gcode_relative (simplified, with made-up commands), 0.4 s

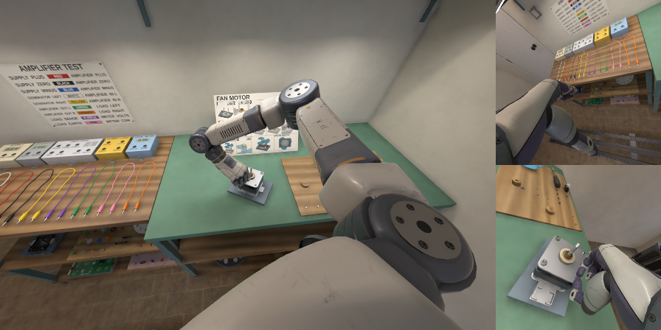R 465 -264 81, -3 -10 -99, -89 -44 7, 0, tips 18 35 106, 19 56 107, 6 44 71, -10 40 63, -21 40 57. L 380 400 386, 0 0 -100, -100 0 0, 96, tips 15 12 123, 21 -106 124, 4 -106 125, -13 -107 122, -28 -104 102. Base. Camera 114 -47 611, 55 -40 -73, -59 -81 0

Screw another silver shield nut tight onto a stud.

T1 G91 G1 X2.2 Y2.2 Z-0.5 A1.0 B-4.7 C-47.5 S0.0
T1 M100 (middle) 0.1 0.2 -4.7
T1 M100 (ring) 0.1 0.0 -4.2
T1 M100 (little) -0.4 -0.1 -1.6
